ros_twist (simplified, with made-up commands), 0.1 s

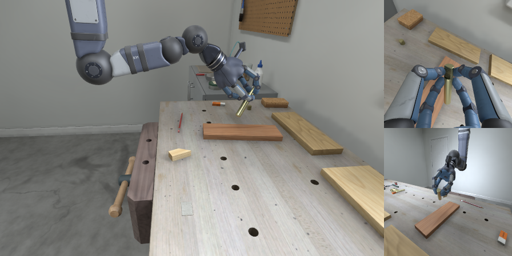R 416 75 152, 75 13 -65, -12 -94 -32, 20, tips 0 -18 145, 18 4 145, 3 19 145, -16 -3 144. Base. Camera 185 -559 366, 6 88 -47, 100 -6 2

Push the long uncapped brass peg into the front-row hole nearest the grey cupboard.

twist: {linear: {x: -0.084, y: 0.270, z: 0.006}, angular: {x: 0.45, y: -0.55, z: 0.49}}
gripper: {position: 0.005}
thumb: {thumb_x: 0.000, thumb_y: 0.000, thumb_z: 0.000}
index: {index_x: 0.000, index_y: 0.000, index_z: 0.000}
middle: {middle_x: 0.000, middle_y: 0.000, middle_z: 0.000}
ring: {ring_x: 0.000, ring_y: 0.000, ring_z: 0.000}
cmd_vel: {linear: {x: 0.000, y: 0.000}, angular: {z: 0.00}}
